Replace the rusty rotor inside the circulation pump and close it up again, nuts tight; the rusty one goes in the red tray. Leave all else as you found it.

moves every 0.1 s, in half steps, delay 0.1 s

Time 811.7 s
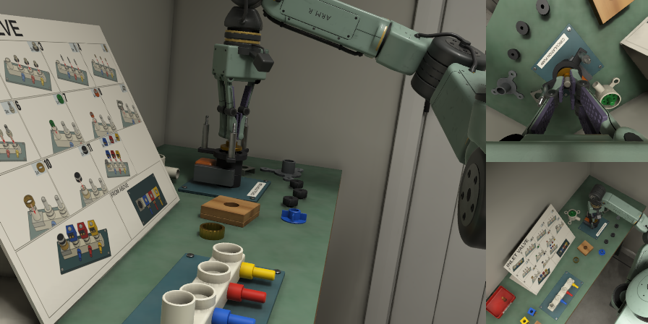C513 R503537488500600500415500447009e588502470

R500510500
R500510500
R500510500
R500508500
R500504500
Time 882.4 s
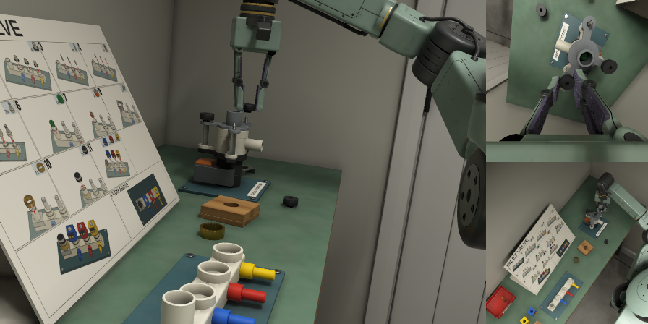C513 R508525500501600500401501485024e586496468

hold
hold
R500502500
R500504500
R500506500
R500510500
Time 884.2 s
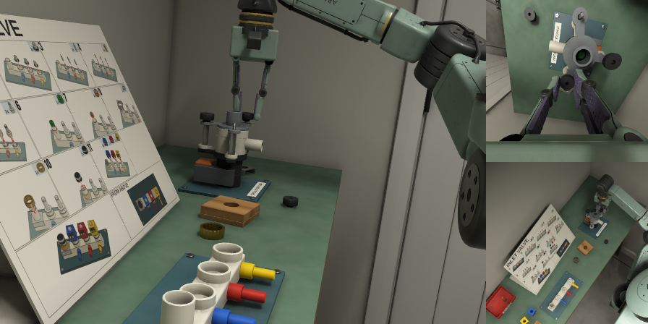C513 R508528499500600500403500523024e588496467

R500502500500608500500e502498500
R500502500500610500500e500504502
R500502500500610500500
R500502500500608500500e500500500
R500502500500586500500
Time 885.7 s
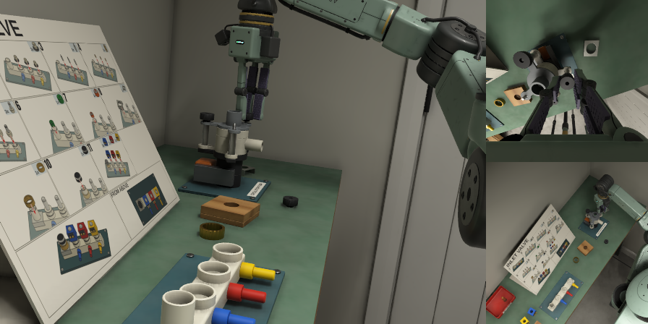C513 R508528500500600500575500566024e588495467

R500502500500610500500
R500502498500610500500e500500500
R500502498500608500500e500504502
R500502498498586500500
R500502498498558500500
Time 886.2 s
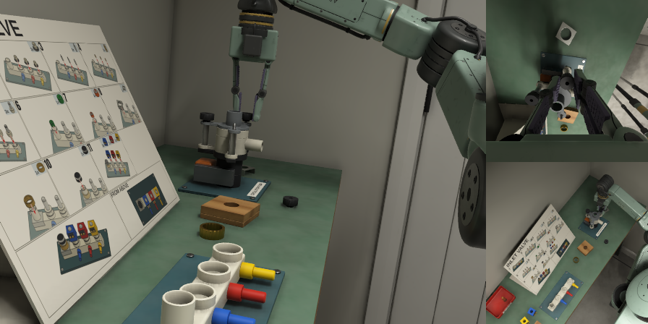C513 R508528500500600500597500474024e588495467

R500502498500540500500
R500502498500536500500e501508504
R500502498500536500500
R500502498498538500500
R500502498498560500500e500504502
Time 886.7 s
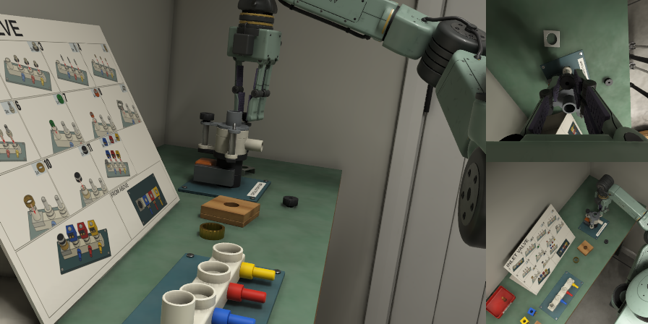C513 R508528500500600500580500440024e588495467

R500502498500582500510e499510504
R500502498500532500508
R500500498500450500500
R500500500498398500500
R500500500500386500500
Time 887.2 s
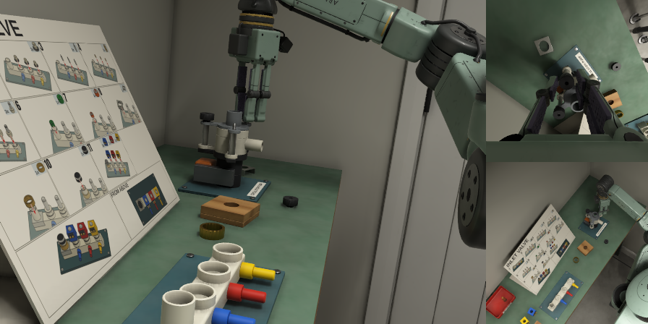C513 R508529499500600500574500433033e587498468

R500500500500386500500e498502502
R500500500500386500500
R500500500500388500500
R500500500500386500500e500496498
R500500500500386500500
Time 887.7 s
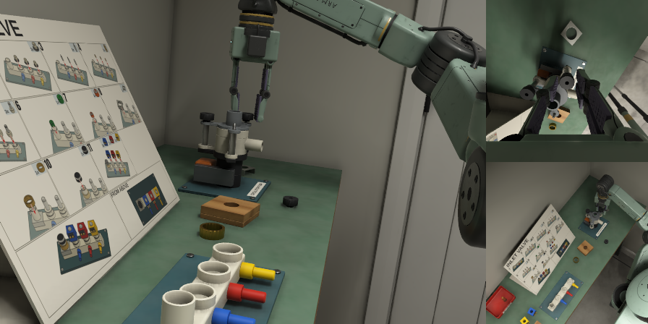C513 R508529499500600500596500529032e587499469

R500498500500386500500
R500500500500386500500e500498500
R500500500500384500500e503490495
R502498500500384500500
R500500502500386500500e502496498
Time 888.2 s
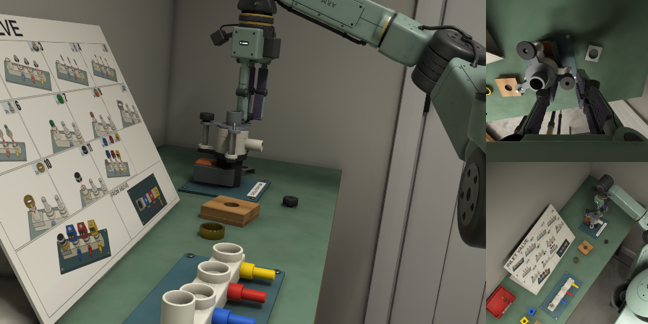C513 R508528499500600500523500597032e587499469

R498502502500386500500
R500500500500386500500
R500500500500386500500e500504502
R500500500500386500500e503488495
R500498498500386500500
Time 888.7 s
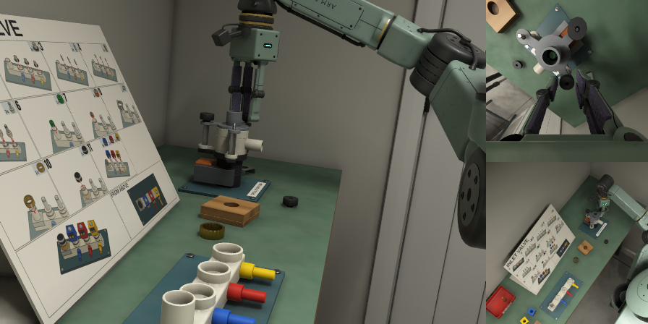C513 R508529500500600500428500570032e587499469

R500500500500390500489
R500502500500460500500
R500500500500548500500
R500500500500600500500
R500498500500614500500
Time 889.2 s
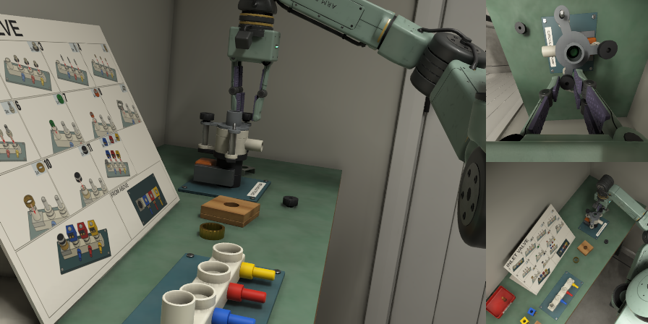C513 R508529500500600500412500547025e587499469

R500498500500614500500
R500498500500610500496
R500498500500590500500
R500498500500560500500e500496498
R500498500500542500500e497510505
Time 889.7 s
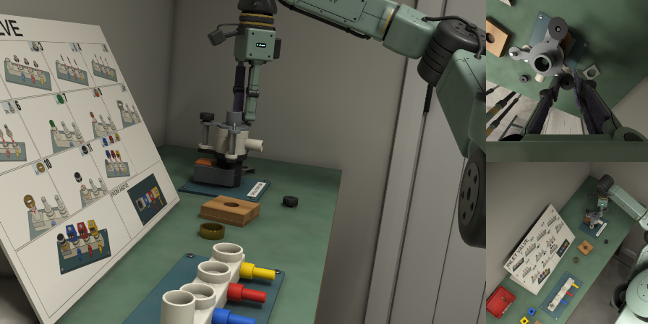C513 R508529500500600500484500599024e588495467

R500498500500538500500
R500498500500538500500
R500498500500540500500
R500498500500562500500e500500500
R500498500500590500500e498506502
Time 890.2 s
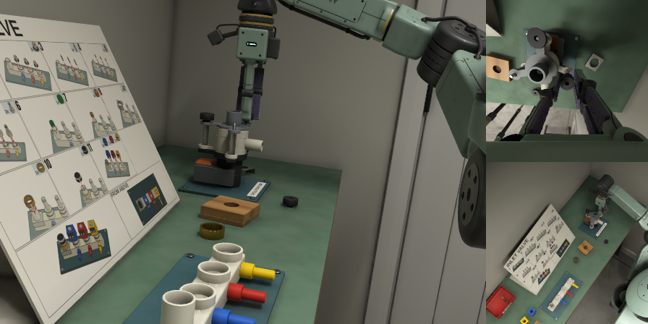C513 R508529500500600500521500598024e588495467

R500498500500608500500
R500498500500614500500e500498500
R500498500500614500500e500504502
R500498498500614500500e498506502
R500498498500614500500
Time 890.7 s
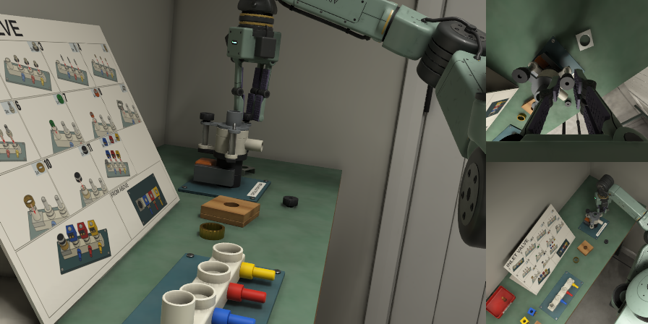C513 R508529500500600500593500536024e588496467

R500498498500612500500e500498500
R500498498500590500500
R500498498500560500500
R500498498500544500500e498504502
R500498498500538500500
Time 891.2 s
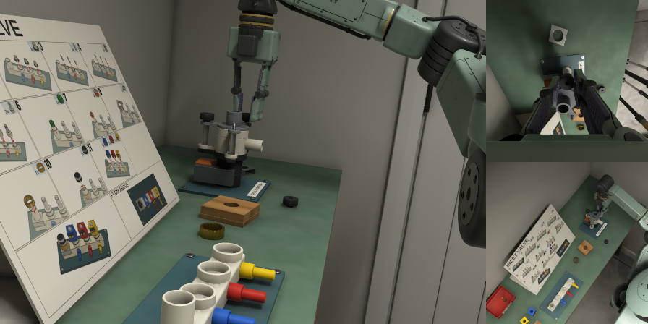C513 R508529500500600500591500460024e588495467

R500498498500536500500
R500498498500538500500
R500498498500562500500e498502500
R500498498500588500500e498506502
R500498498500570500500
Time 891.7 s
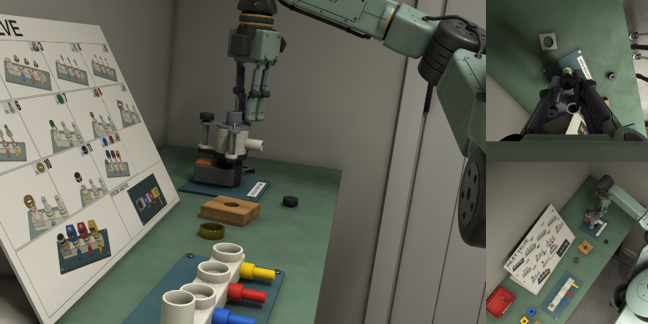C513 R508529500500600500563500422024e588496467

R500498498500530500500
hold
hold
R500498498500454500510e497516506
R500498498500408500508
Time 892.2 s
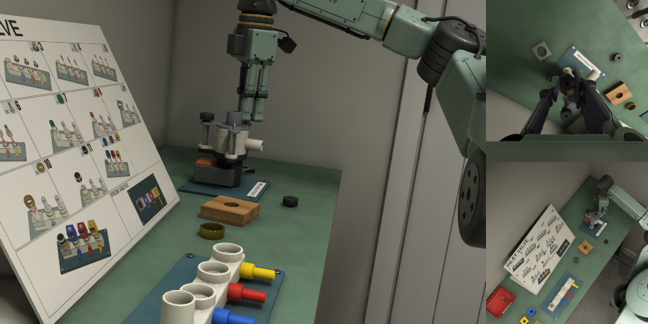C513 R508529500500600500546500411024e588496468

R500500498498386500500
R500500500500384500500
R500502502500386500500e502498500
R500500500500388500500
R502500500500388500500
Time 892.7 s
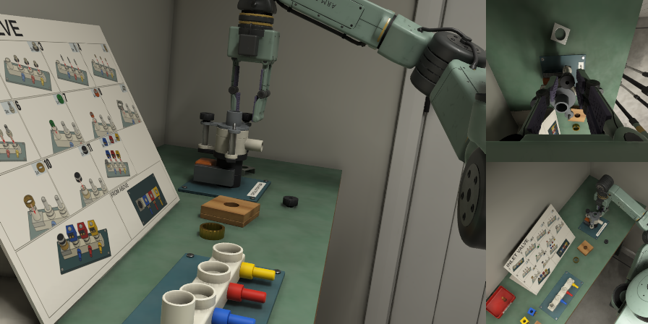C513 R508529499500600500600500494032e587499469

R500502500500388500500e502498498
R500500500500388500500
R500498500500388500500
R500500502500386500500e502494498
R500502502500386500500
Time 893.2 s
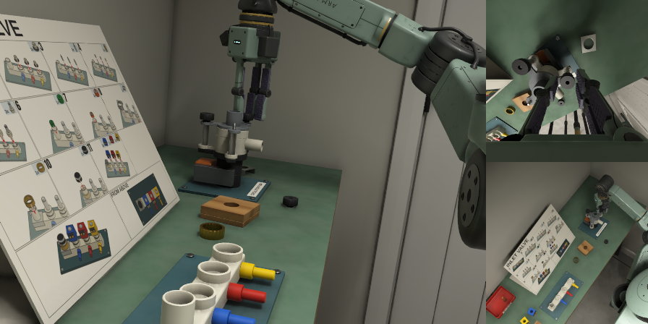C513 R508529499500600500557500582032e587500469

R502498500500386500500
R500500500500386500500e500500500
R498500500500386500500e501488496
R500500498500388500500
R500500500500388500500e500506502
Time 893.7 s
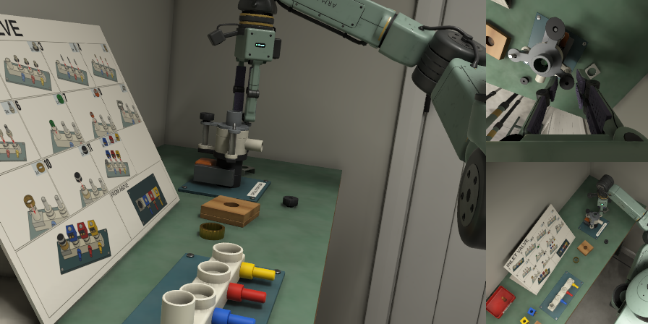C513 R508528499500600500457500590032e587499469

R500502500500388500500e502496498
R500498500500388500500
R500498500500400500489
R500502500500480500500
R500502500500562500500
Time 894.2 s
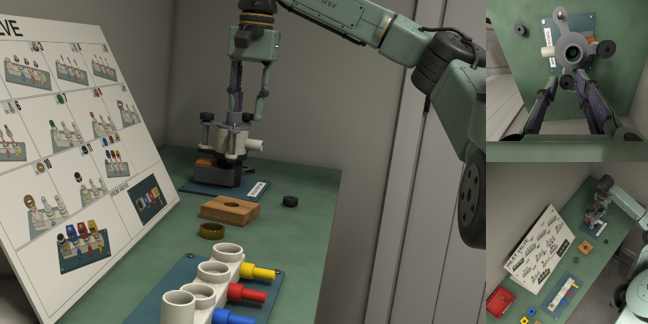C513 R508529499500600500402500521028e587500469

R498500500500604500500
R498500500500614500500
R500500500500614500496
R500500500500614500500
R500500500500616500500e500494498
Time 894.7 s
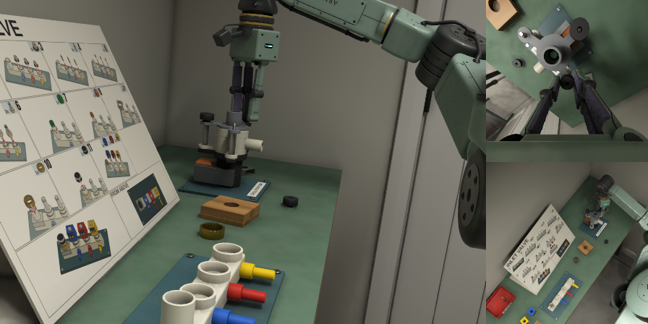C513 R508529499500600500459500591024e588495467

R500500500500614500500e498502502
R500500500500614500500e500500500
R500500500500614500500e500500500
R500500500500614500500e498504502
R500500500500614500500e498504502
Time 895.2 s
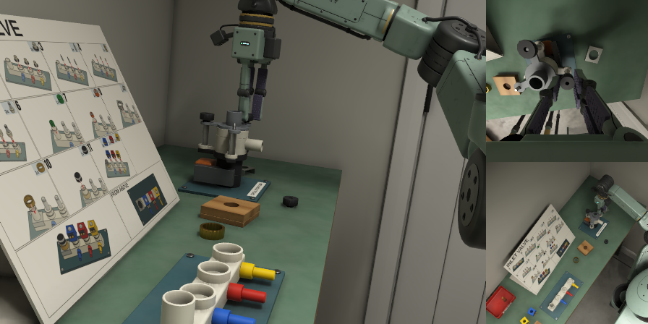C513 R508529500500600500558500581024e588496467

R500500500500612500500
R500500500500612500500e500498500
R500500500500614500500e500504502
R500500500500614500500e500502500
R500500498500612500500e500500500
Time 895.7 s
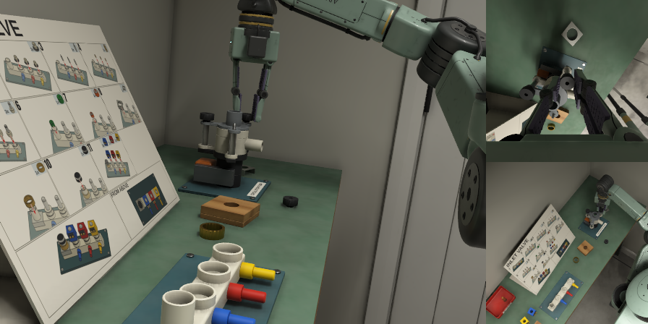C513 R508529500500600500600500492024e588496467

R500500498500616500500e500500500
R500500498500612500500e502496498
R500500498500598500510e500504502
R500500498500520500507
R500500498500438500500
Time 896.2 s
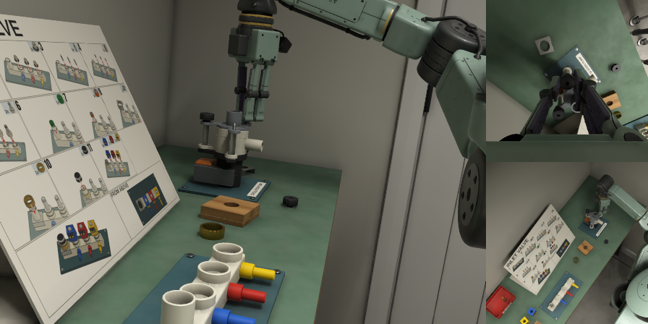C513 R508529500500600500553500415027e588496468

R500500500500396500500
R500500502500390500500
R500500500500386500500e500504500
R500502500500388500500
R500500500500388500500
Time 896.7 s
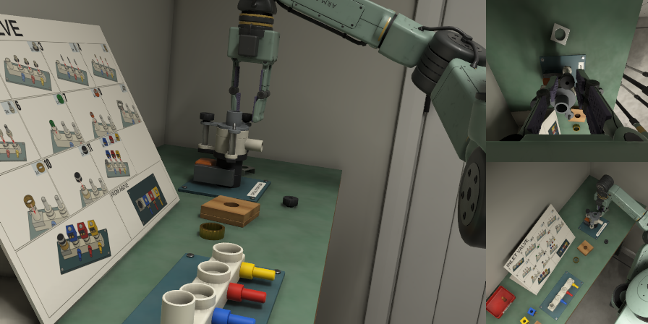C513 R508529499500600500600500493032e587499469

R500500500500386500500e502492498
R500500500500388500500
R502498500500388500500
R500502500500386500500e500500500
R500500500500386500500e501488496
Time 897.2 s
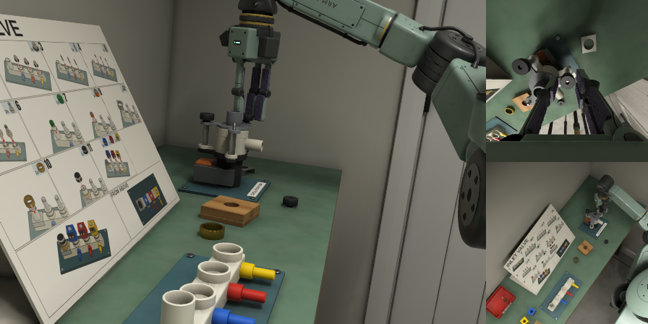C513 R508529499500600500557500582032e587500469

R500498500500386500500
R500500502500384500500
R500502502500388500500e502496498
R500500500500386500500
R502498498500386500500e500500500
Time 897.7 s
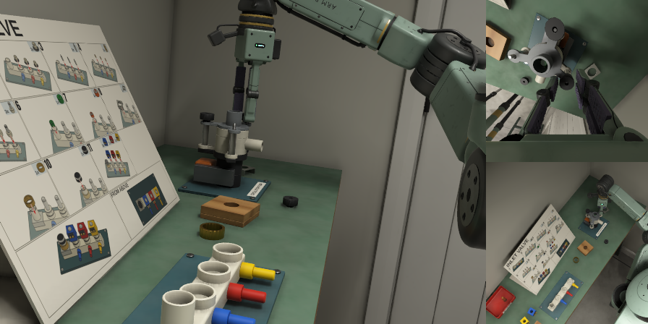C513 R508529500500600500458500591032e587499469

R500502500500386500500e502494498
R500500500500388500500
R500498500500400500490
R498500500500478500500
R500500500500562500500
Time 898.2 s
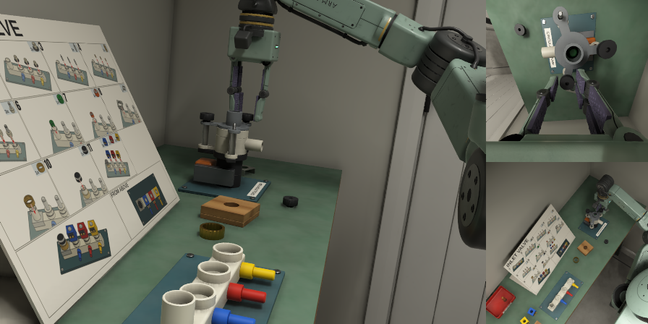C513 R508529500500600500402500521031e587500469

R502500500500606500500
R498500500500612500500
R498500500500616500500
R500500500500614500496e499486496
R500500500500614500500e498496500
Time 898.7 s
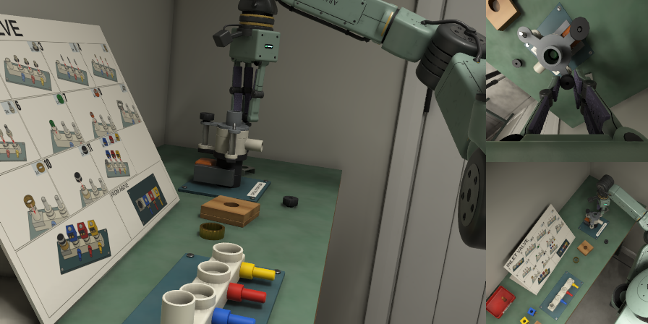C513 R508529500500600500460500592024e588495467

R500500500500612500500e498502502
R500500500500616500500e496502503
R500500500500616500500
R500500500500614500500e502496498
R500500500500614500500e498502502
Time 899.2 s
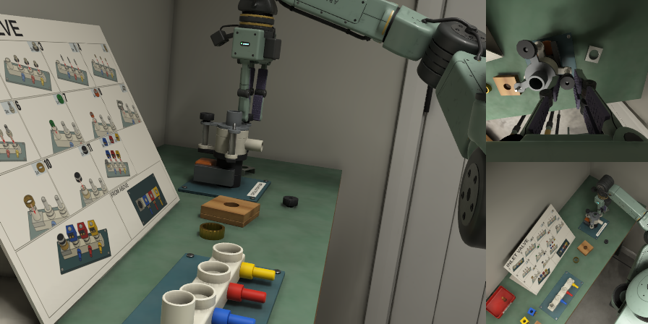C513 R508529500500600500558500582024e588495467

R500500500500614500500e498502502
R500500500500612500500e498500500
R500500500500612500500e498506502
R500500500500614500500
R500500500500614500500e500496498
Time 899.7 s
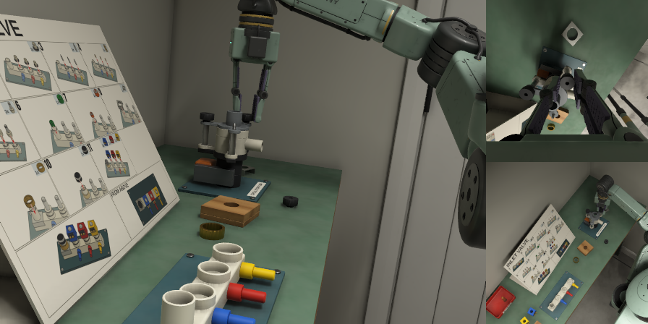C513 R508529500500600500600500492024e588495467

R500500500500614500500e498500500
R500500500500612500500e498504502
R500500498500606500500e500502502
R500500498500568500500
R500500498500526500500
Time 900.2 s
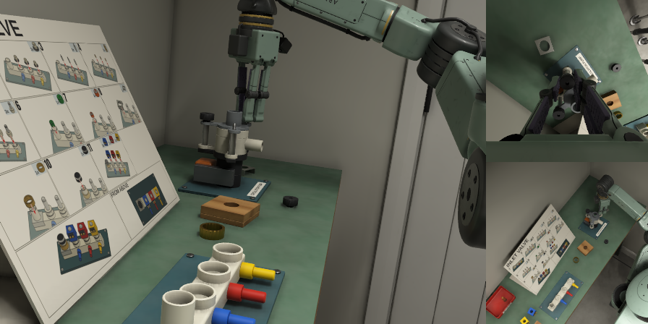C513 R508529500500600500548500412024e588496467

hold
hold
R500500498498452500510
R500500498498406500508
R500500500500388500500
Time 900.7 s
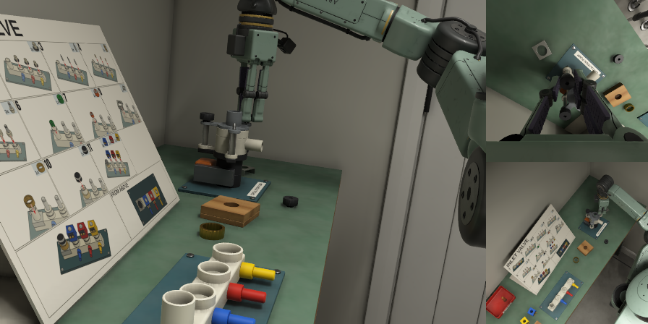C513 R508529499500600500563500422029e588497468

R500500502500388500500
R500500500500386500500e500502500
R500500500500386500500
R502500500500386500500
R500502500500386500500e502500500
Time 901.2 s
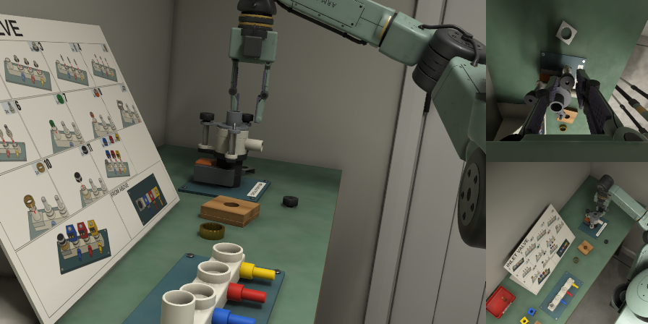C513 R508529499500600500599500513032e587500469

R500500500500384500500e503492495
R500498500500386500500
R500500500500386500500e500506502
R500502500500386500500e504494497
R500498500500388500500
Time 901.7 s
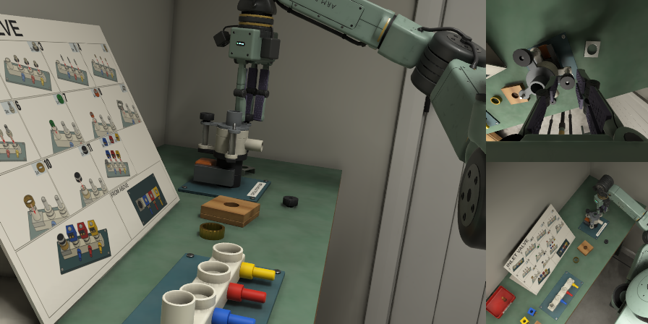C513 R508529499500600500538500592032e587499469

R500498500500386500500e498504502
R500502500500386500500e504494497
R500500500500388500500
R500500500500388500500
R500502500500386500500e500498500
